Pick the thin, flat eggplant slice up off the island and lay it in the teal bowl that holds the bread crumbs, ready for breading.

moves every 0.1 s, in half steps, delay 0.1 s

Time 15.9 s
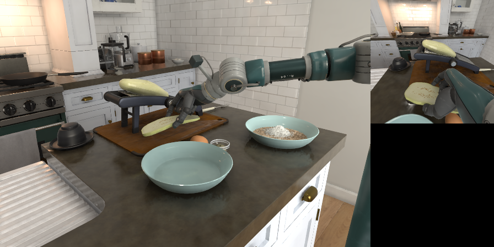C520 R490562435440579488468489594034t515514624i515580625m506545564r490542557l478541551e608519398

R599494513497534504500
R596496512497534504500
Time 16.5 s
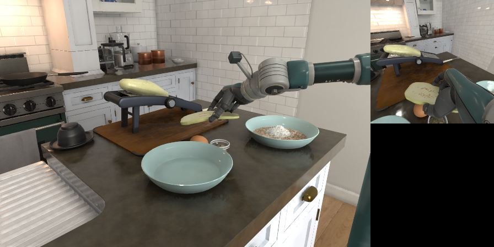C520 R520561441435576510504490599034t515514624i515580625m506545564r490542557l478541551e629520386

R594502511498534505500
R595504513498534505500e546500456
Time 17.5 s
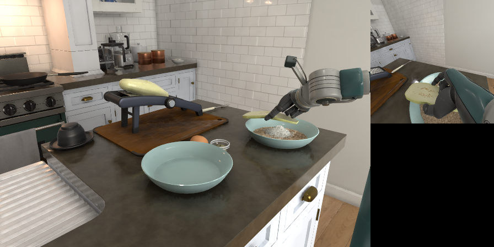C520 R569565450444571544557495582034t515514624i515580625m506545564r490542557l478541551e649517365

R540512505500510500500
R522506502
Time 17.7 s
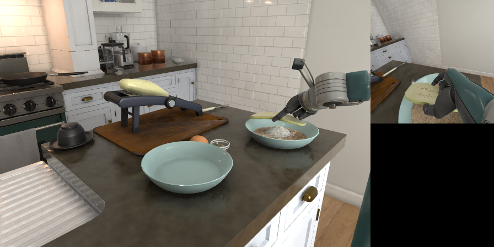C520 R575567452446570547562495579033t515514624i515580625m506545564r490542557l478541551e651517362

R506500499500502500500
hold
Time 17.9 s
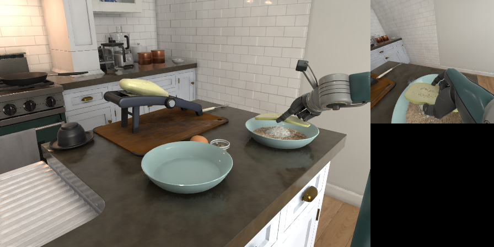C520 R578568452447571548563495577033t515514624i515580625m506545564r490542557l478541551e652516361

hold
hold
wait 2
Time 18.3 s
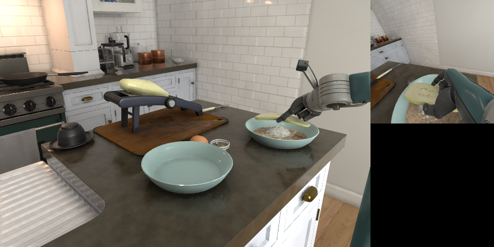C520 R578568452447570548563495577033t515514624i515580625m506545564r490542557l478541551e652516361

R498508497498500497500
R495520496493500492500
R494528497491500489500
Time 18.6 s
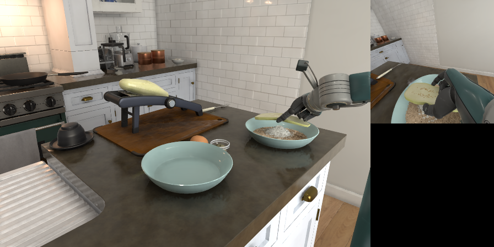C520 R578568452448571547563495577033t515514624i515580625m506545564r490542557l478541551e651516362

R494530497490500487500
R496532497489502485500
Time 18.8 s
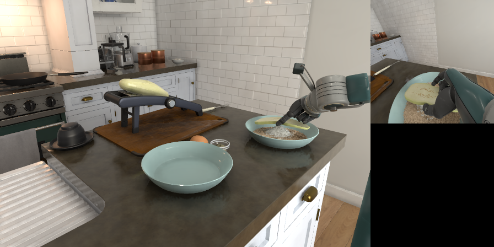C520 R578571452450574545563495578033t515514624i515580625m506545564r490542557l478541551e650517364

R496532497490502487500
R498530497
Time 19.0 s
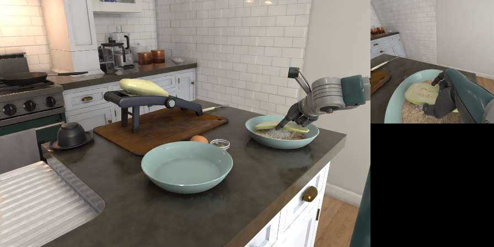C520 R577575452454578543563495577033t515514624i515580625m506545564r490542557l478541551e649517366

R501526497
R501518497500500500500
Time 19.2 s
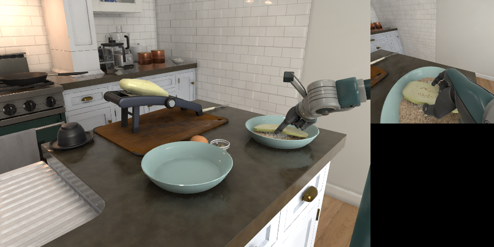C520 R577578452457580541563495577033t515514624i515580625m506545564r490542557l478541551e647517368

R499512498
R498508497
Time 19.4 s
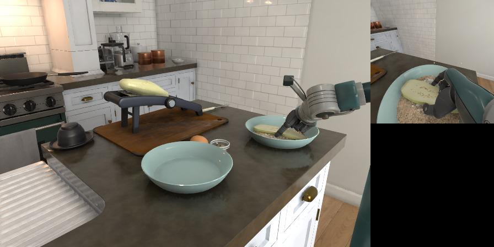C520 R577580452457580541563495577033t515514624i515580625m506545564r490542557l478541551e647517368

hold
hold
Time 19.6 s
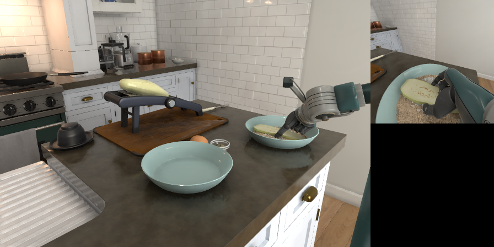C520 R577581452457580541563495577033t515514624i515580625m506545564r490542557l478541551e647517369

hold
hold
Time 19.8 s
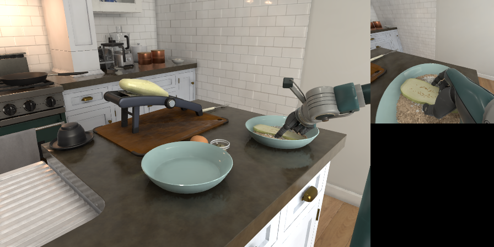C520 R577582452457580541563495577033t515514624i515580625m506545564r490542557l478541551e647517369

hold
hold
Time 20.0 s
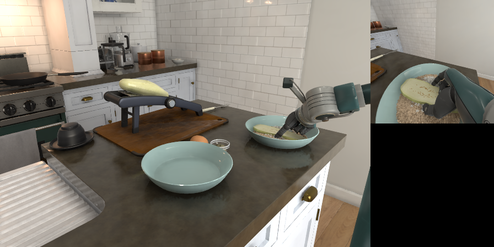C520 R577582452457581541563495577033t515514624i515580625m506545564r490542557l478541551e647517369

Rt501504500i501496500m500499503r500500502l500500501
Rt500496500i500504500m500500506r500498506l501498503
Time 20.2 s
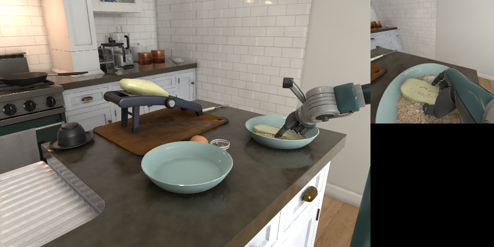C520 R577582452457581541563495577033t515514624i515580625m506545564r490542557l478541551e647517369

Rt500492500i500508500m500501507r500499505l500498504
Rt500492500i500508500m500500506l501498506
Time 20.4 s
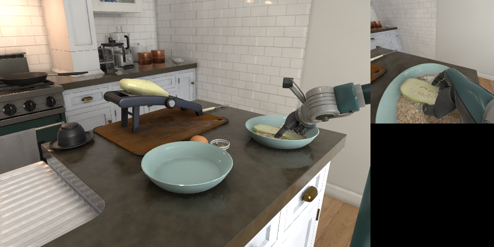C520 R577582452457581541563495577036t515512625i515581625m506544567r490542559l478541553e647517369

Rm500499505r500500502
Rt500498500i500502500r500500502l501500504
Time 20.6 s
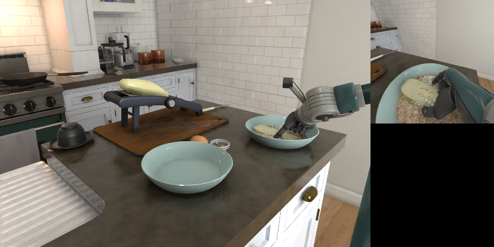C520 R577582452457581541563495577044t515507625i515587625m506545571r490541562l478539556e647517369

Rr500500502l500500502
R501496497t500497500i500503500r500500502
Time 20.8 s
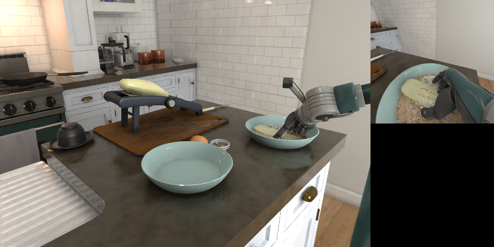C520 R577582452457581541563495577047t515505625i515589625m506544574r490541563l479539559e646517369

R501486497t500495500i500505500
R501472497501500502500t500497500i500503500
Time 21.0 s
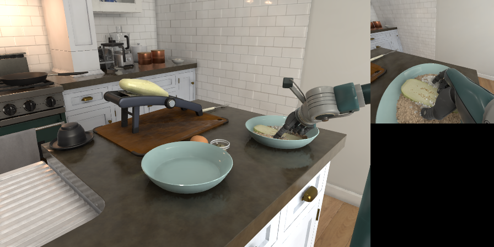C520 R577581452457581541563495577048t515504625i515590625m506544574r490541565l478539560e647517369

R503454494505500504500t500493500i500506500r500499501
R510438490508500507500t500496500i500503500
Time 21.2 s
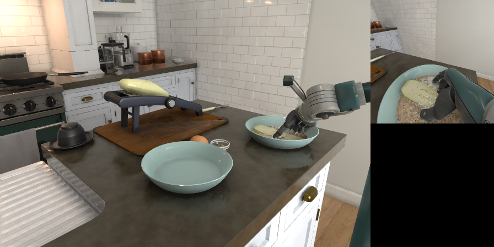C520 R577579452457580541563495577052t515501625i515593625m506544574r490541565l478539560e647517368

R518426483512498509500t500492500i500507500e535494448
R526418476514498513500t500493499i500507499
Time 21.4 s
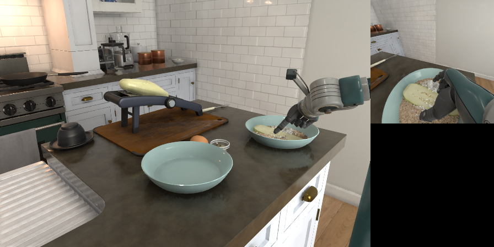C520 R578574451455578543563494577058t515497625i515597625m506544574r490540566l478539560e649516365

R533420470514498513500
R539426464512500514500
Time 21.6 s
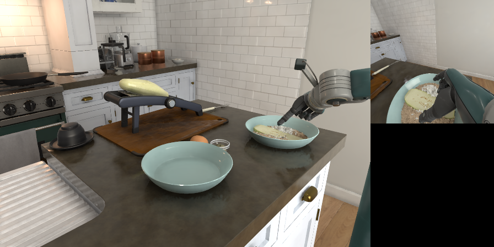C520 R580565449452574546563493577065t515492624i515602625m506544574r490540566l478539560e653516359

R539436464511500512500
R537446468509498508500
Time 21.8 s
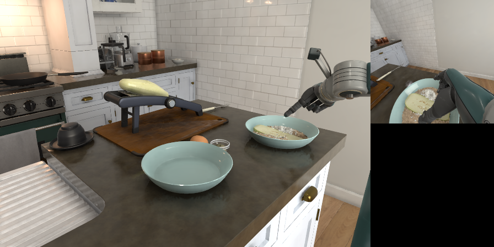C520 R584558446448570549563493577068t515490624i515604624m506544574r490540566l478539560e657514351

R533458472507498505500e518498439
R526468476505500504500
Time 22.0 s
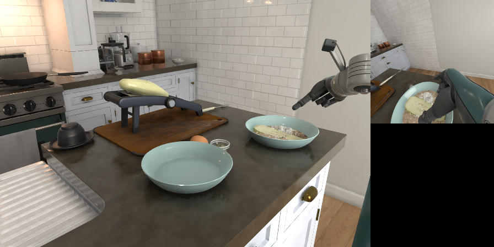C520 R588552443446567551563492577069t515490624i515604624m506544574r490540566l478539560e659513344

R513482486
R503494494501500502500
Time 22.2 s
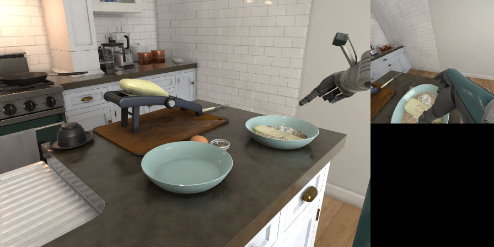C520 R591548440445565553563491577069t515490624i515604624m506544574r490540566l478539560e661513338

hold
hold
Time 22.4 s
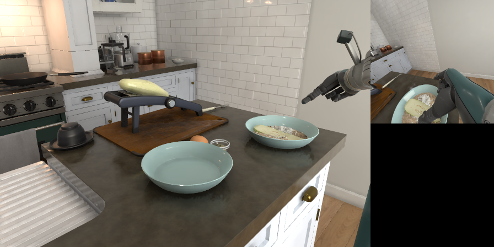C520 R592548440445564553563491577069t515490624i515604624m506544574r490540566l478539560e661513337

hold
hold
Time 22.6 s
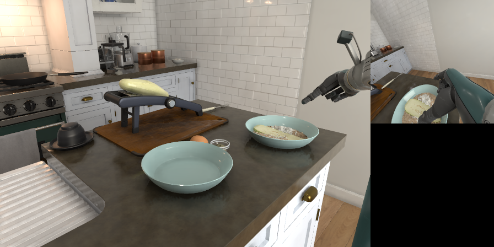C520 R592548440444564553563491577069t515490624i515604624m506544574r490540566l478539560e661513337

R497500499
R497500502
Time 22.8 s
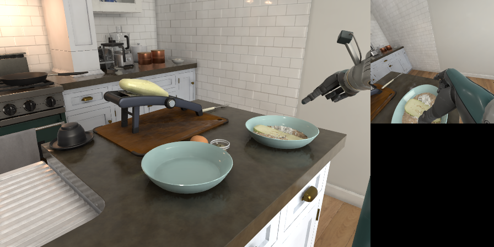C520 R592548440445564553563491577069t515490624i515604624m506544574r490540566l478539560e661513337

hold
R497500499
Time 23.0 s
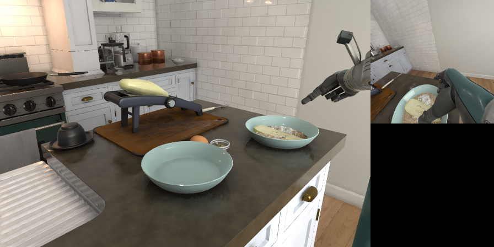C520 R592548440445564553563491577069t515490624i515604624m506544574r490540566l478539560e661513337

hold
hold
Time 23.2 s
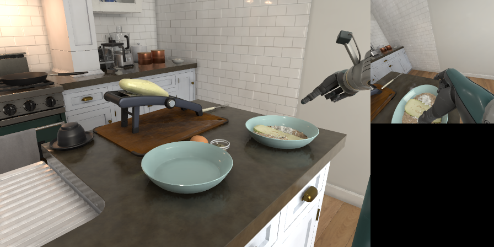C520 R592548440445564553563491577069t515490624i515604624m506544574r490540566l478539560e661513337

hold
hold
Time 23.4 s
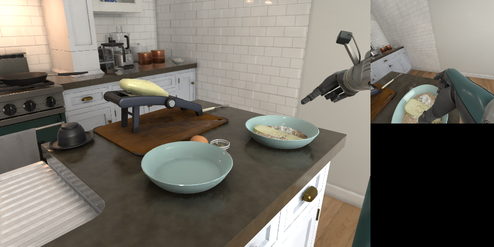C520 R592548440445564553563491577069t515490624i515604624m506544574r490540566l478539560e661513337

hold
hold
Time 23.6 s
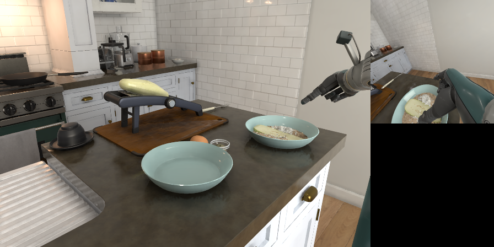C520 R592548440445564553563491577069t515490624i515604624m506544574r490540566l478539560e661513337

hold
hold
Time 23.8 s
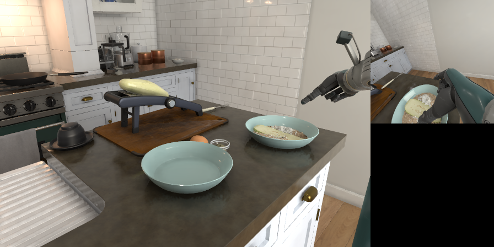C520 R592548440445564553563491577069t515490624i515604624m506544574r490540566l478539560e661513337

hold
hold
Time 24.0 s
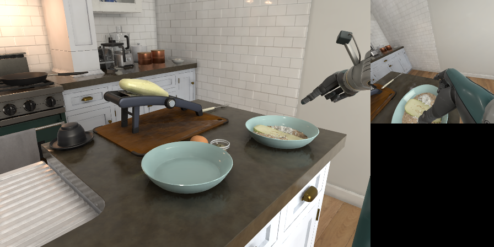C520 R592548440445564553563491577069t515490624i515604624m506544574r490540566l478539560e661513337

hold
hold
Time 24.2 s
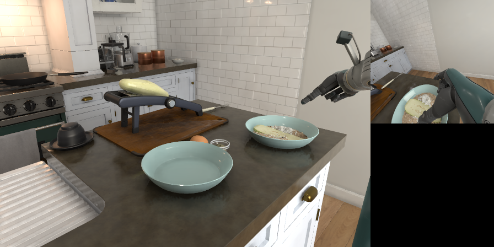C520 R592548440445564553563491577069t515490624i515604624m506544574r490540566l478539560e661513337

hold
hold
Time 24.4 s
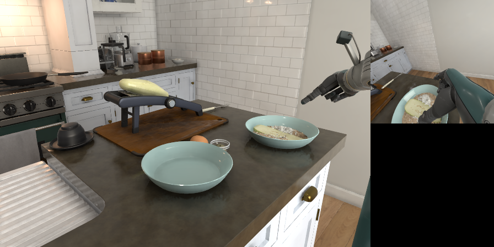C520 R592548440445564553563491577069t515490624i515604624m506544574r490540566l478539560e661513337

hold
hold
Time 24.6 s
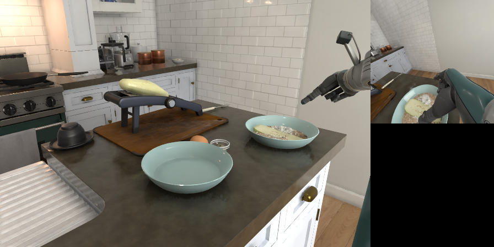C520 R592548440445564553563491577069t515490624i515604624m506544574r490540566l478539560e661513337

hold
hold
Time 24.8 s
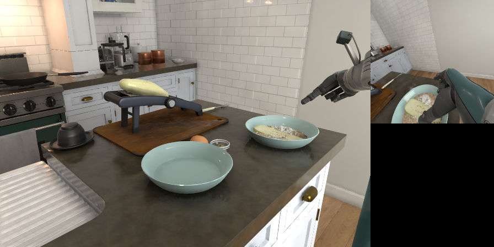C520 R592548440445564553563491577069t515490624i515604624m506544574r490540566l478539560e661513337

hold
hold
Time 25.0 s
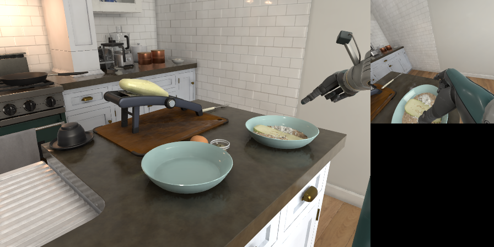C520 R592548440445564553563491577069t515490624i515604624m506544574r490540566l478539560e661513337

hold
hold
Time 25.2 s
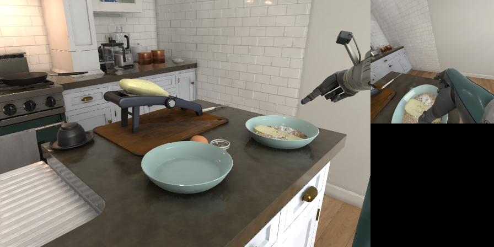C520 R592548440445564553563491577069t515490624i515604624m506544574r490540566l478539560e661513337

hold
hold
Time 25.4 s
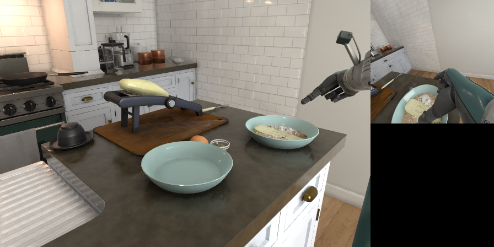C520 R592548440445564553563491577069t515490624i515604624m506544574r490540566l478539560e661513337

hold
hold
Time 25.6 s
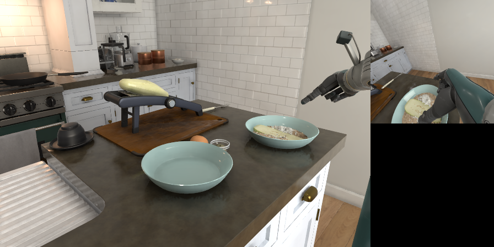C520 R592548440445564553563491577069t515490624i515604624m506544574r490540566l478539560e661513337

hold
hold
